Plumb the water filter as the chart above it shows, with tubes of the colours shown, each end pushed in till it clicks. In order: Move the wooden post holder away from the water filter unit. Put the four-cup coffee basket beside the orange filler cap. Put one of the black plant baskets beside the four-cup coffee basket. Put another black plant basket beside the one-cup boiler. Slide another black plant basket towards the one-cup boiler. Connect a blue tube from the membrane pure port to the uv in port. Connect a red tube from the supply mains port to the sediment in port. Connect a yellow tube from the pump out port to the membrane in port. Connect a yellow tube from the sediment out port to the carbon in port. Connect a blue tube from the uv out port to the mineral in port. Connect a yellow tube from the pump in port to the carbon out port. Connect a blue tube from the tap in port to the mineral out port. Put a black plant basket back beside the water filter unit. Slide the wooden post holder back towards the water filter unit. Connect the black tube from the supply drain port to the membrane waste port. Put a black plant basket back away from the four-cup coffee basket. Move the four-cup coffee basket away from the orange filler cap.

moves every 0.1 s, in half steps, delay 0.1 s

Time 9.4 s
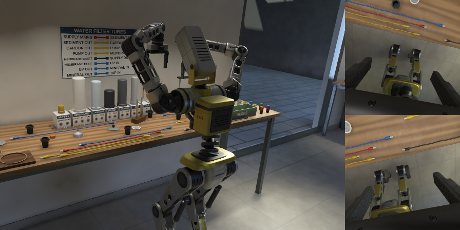C518 R534590715500600500581500559110e605548709 L483571669500600500581500559110e457537605

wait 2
L497500504503502501500
L493502512508502503500
L487504520511504504500
L482504527514508506500
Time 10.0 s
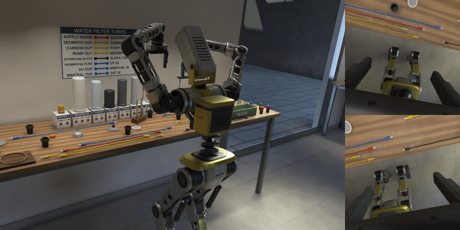C518 R534590715500600500581500559110e605548709 L482572671498600504582499558110e457537605

L477504536520510508500
L473502540523512511500e493502490
L467500547527514514500e492502488
L462496554532518515500e488506488
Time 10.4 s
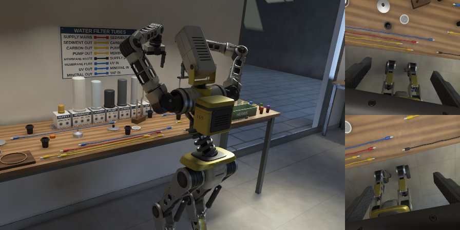C518 R534590715500600500581500559110e605548709 L476572679492598519586497550110e455538604

L458492559535522521500e486510489
L455484562537524526500e486510489
L456474564539528530500e483510488
L457466566540532536500e482512486
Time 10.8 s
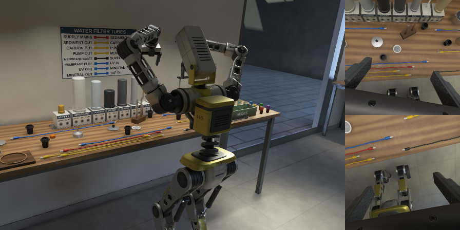C518 R534590715500600500581500559110e605548709 L467570692482587546594501534110e452540602

L458458565543536541500e481514485
L464448562544540548500e479514484
L472438556543542555500e479516484
L484432548543544561500e480516483
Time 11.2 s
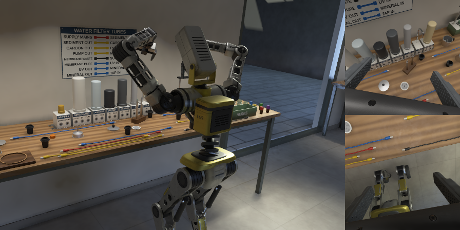C518 R534590715500600500581500559110e605548709 L459561705476564573597522513110e448542599

L500426540543546566500e481518480
L514424529542546573500e481518480
L529426515542546580500e481518480
L547430499542546586500e481516480
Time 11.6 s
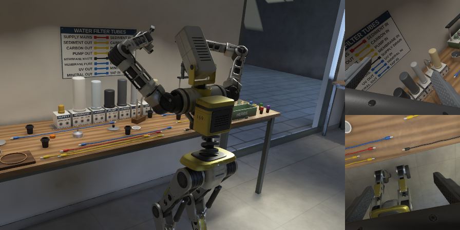C518 R534590715500600500581500559110e605548709 L458545714483525595575566496110e444546595

L560438486542544591500e483516479
L572450474540544594500
L582466462540542599500
L587486450540542600500
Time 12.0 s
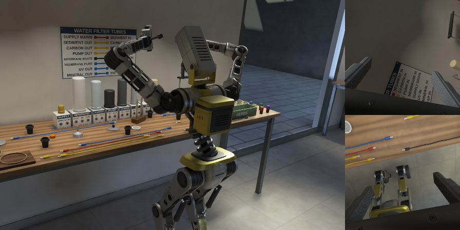C518 R534590715500600500581500559110e605548709 L473531711517490598505599509110e440549590

L584508445539540601500
L579528439538538604500
L571550436536538605500e492512479
L557572434533538604500
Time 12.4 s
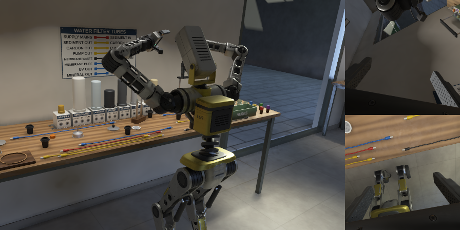C518 R534590715500600500581500559110e605548709 L489533700550490586448576539110e439552585

L538590437531538603500
L519600439527538600500
L498608441522536599500
L477612444517536599500
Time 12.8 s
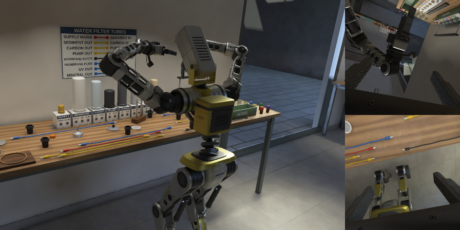C518 R534590715500600500581500559110e605548709 L498555684570526567430502572110e437555581

L457608450513536594500e495514485
L441604453507534590500e492516488
L424594455502530586500
L414582457500528582500
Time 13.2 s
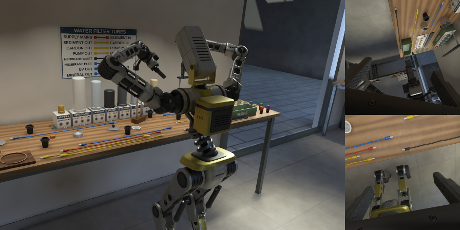C518 R534590715500600500581500559110e605548709 L488578673553566554468457584110e436558577

L408568458496526578500
L405554460491522571500
L403542461488518566500
L405530462486516563500
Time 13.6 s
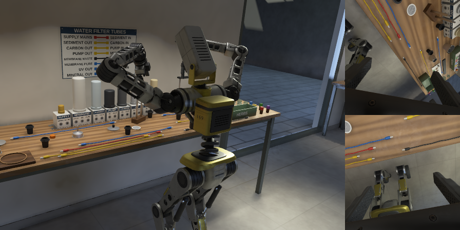C518 R534590715500600500581500559110e605548709 L467592663518588544511454588110e435560573

L410518462485512556500
L418508465484508550500
L428502466484506546500e496508497
L435498467484504539500
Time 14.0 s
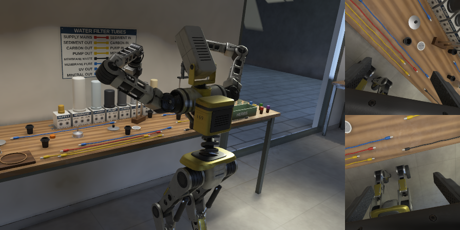C518 R534590715500600500581500559110e605548709 L448596655483593533534474590110e435562570

L443496470485504532500
L452492475489502528500
L463492478491500522500
L471492483491500518500
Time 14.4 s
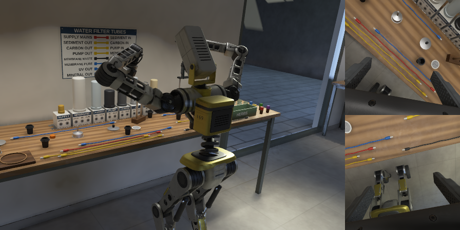C518 R534590715500600500581500559110e605548709 L436594649462589525541492591110e435564569

L479494488493500512500
L487496491495500509500
hold
hold
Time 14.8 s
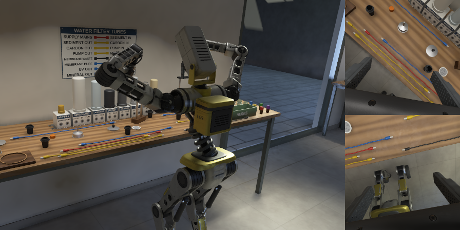C518 R534590715500600500581500559110e605548709 L432593646455587521541500591110e435564569

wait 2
R497502504501498502500
R495504509504496503500
R492506515506496504500
R487508520510494506500
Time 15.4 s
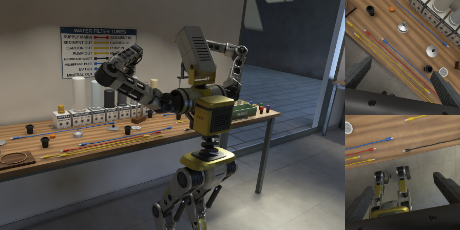C518 R534591716499600501580500560110e605548709 L432593646455587521541500591110e435564569

R482510527512490507500
R479510535518486509500
R475510539521484510500
R472510543523482511500
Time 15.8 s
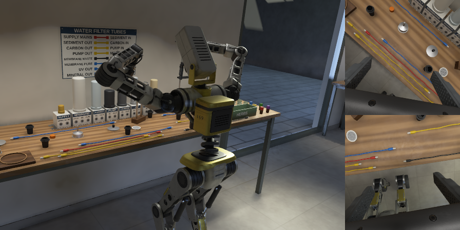C518 R530593722493599511575498566110e605550711 L432593646455587521541500591110e435564569

R468510549526478512500e503508505
R466506553529474513500e503508505
R462504554533470513500e504512509
R460500555537468513500
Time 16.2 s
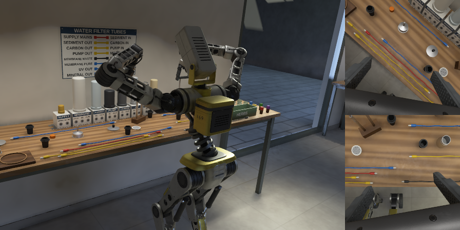C518 R523595732481594527564491576110e605552712 L432593646455587521541500591110e435564569

R456496555541464511500
R451490551545460509500
R449484545548456507500
R446480540552454506500
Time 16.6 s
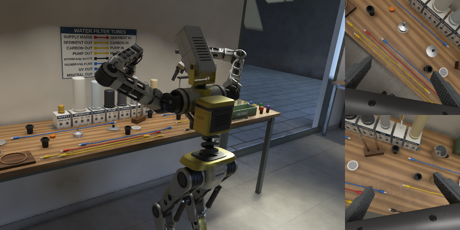C518 R513594744464581547543470585110e605555715 L432593646455587521541500591110e435564569

R444476532556450506500
R443472519560448504500
R443470506563446500500
R443468492566444499500
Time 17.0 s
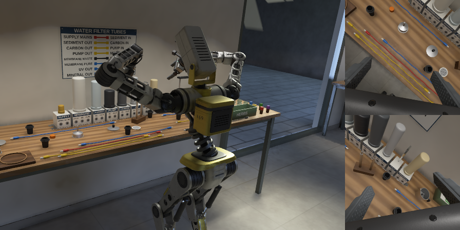C518 R501589751441556558513436576110e606559718 L432593646455587521541500591110e435564569

R446470475570442497500
R449472460572440498500
R453476445572440498500
R458482432575440499500
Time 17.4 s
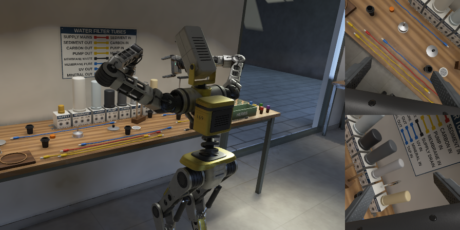C518 R489582746417529548486406532110e606563720 L432593646455587521541500591110e435564569

R466490421575440499500
R476502414572440498500
R485516407572440498500
R496530406572440496500
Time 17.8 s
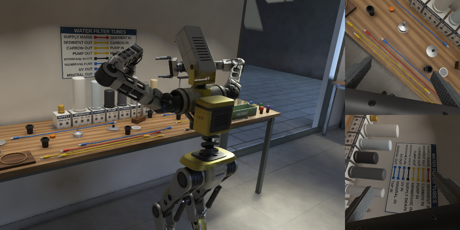C518 R481580729402511516484406469110e607569723 L432593646455587521541500591110e435564569

R507544410570440492500
R518560418569442491500e499516507
R529576428567442487500e500522509
R539590443565444483500e499518507
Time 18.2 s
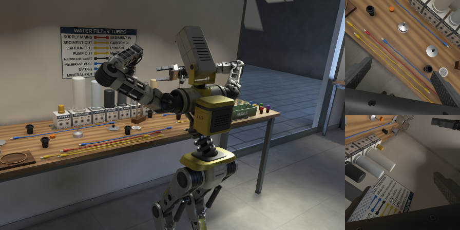C518 R482590709404517478506438422110e607572724 L432593646455587521541500591110e435564569

R547598459564446480500e499516507
R553604476562450476500e499518507
R560608495561452474500e498516505
R566606512560454473500e498516505
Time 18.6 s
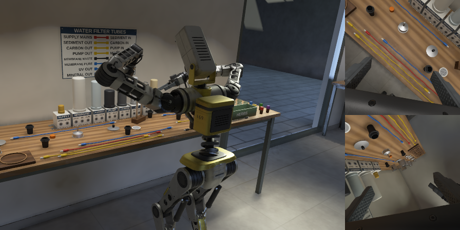C518 R492611700422547458536477409110e607577726 L432593646455587521541500591110e435564569

R568600529559458471500e498514505
R570594543556462468500e500512504
R571586554553466467500e497512504
R569572564552470465500e495512504
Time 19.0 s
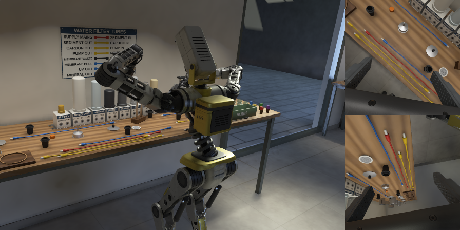C518 R507634705449579465562505422110e607580727 L432593646455587521541500591110e435564569

R568560569550474466500e497512504
R567548572546478466500e497514504
R563536574542480468500e499510503
R559526574540484469500e499508503
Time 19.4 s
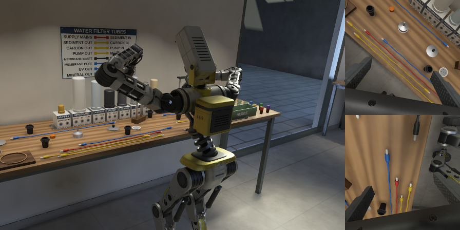C518 R523647720477597491579513440110e607583728 L432593646455587521541500591110e435564569

R554516569539488470500e499510503
R550508565535490472500e499510503
R547502559531492473500e496508502
R542496553529494477500e498506501
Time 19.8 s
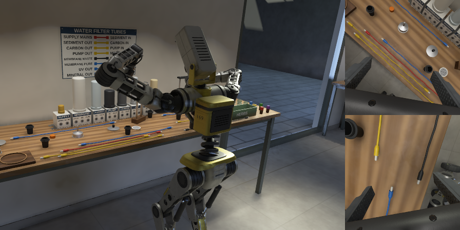C518 R535652736499598518588510453110e607586728 L432593646455587521541500591110e435564569

R535494545523494480500e498506501
R530492539520496481500e496508502
R526490534519498484500e496508502
R520490528516498488500
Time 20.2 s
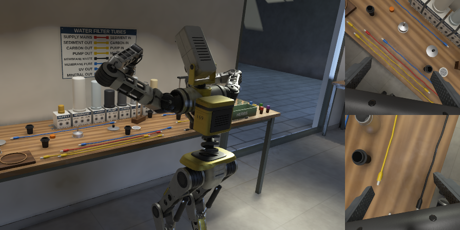C518 R542651746511593534591504458110e607587728 L432593646455587521541500591110e435564569

R516492519511500490500
R512494514508500494500
R506496508506500495500
R504500503
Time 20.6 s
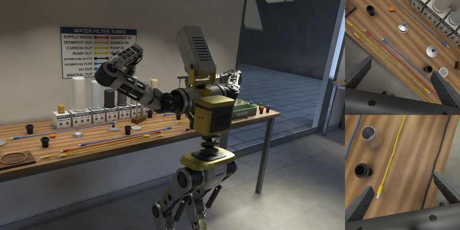C518 R547648752520587545591501459110e607587729 L432593646455587521541500591110e435564569

hold
hold
R496502495500500500463 L510496506499502498500e495502512
R488504490502500499500 L524490513496508493500e495496522
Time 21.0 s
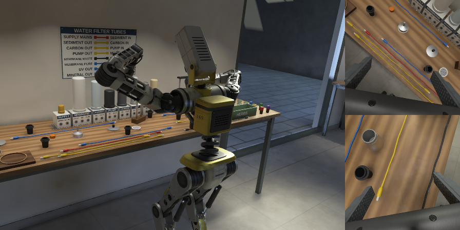C518 R547648752521586546591500459110e606587729 L432593646455587521541500591110e435564569

R477506485505500497500 L546482522494514487500e502478532
R467508478507502496500 L566472530490518485500e511460541
R456512470511502495500 L578466537488522481500e518452551
R448514463513502494500 L585464541487526478500e522452558
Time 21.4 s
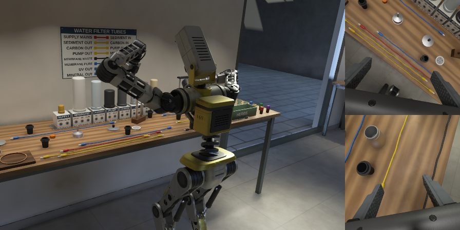C518 R542650749523584549591500458073e600587730 L442589651464591520549500587110e435559575

R443516461513502494500 L586464540485526478500e525454564
R442516459513502496500 L588464539483526479500e531454567
R445516460513502496500e404494491 L588464539481526480500e539454566
R446514462513502494500e402484481 L586462538482526482500e541460569
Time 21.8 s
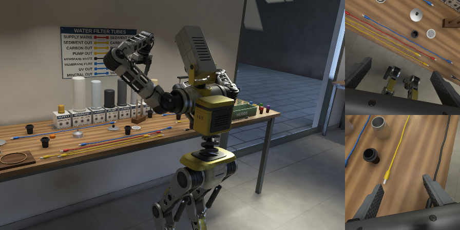C518 R530653740527578556590500457073e580588731 L461581660482597514565501576110e441549589

R453510467511502495500e413484478 L579464535485524483500e539472570
R463508474507502496500e437494480 L569470531486520485500e536480565
R475506481504502498500 L552478524488514490500
R486506489502500499500 L532486515492510493500
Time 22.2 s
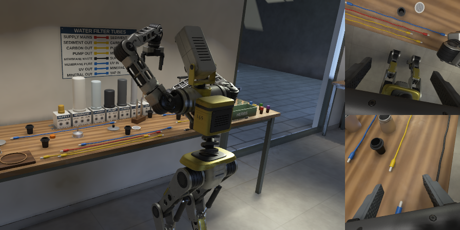C518 R521655733531572562590500455073e562585727 L476574667495600505577500564110e450542604

R491502495502500499500 L514494506
hold
hold
hold
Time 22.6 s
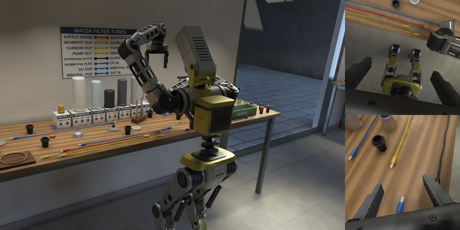C518 R518656731532571563589500455073e558586726 L483572669500600500581500559110e452541609

hold
B500500505
B500500513
B500500522
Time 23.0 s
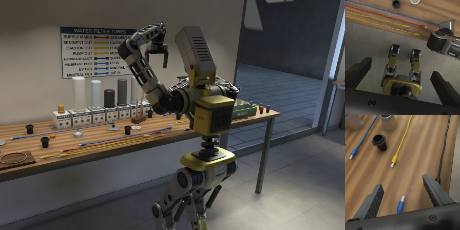C518 R517656731531571563590500456073e558586726 L482572669500600500580500560110e452541608

L499500498 B500500530
L499500498 B500500539
B500500547
R499500498 B500500554
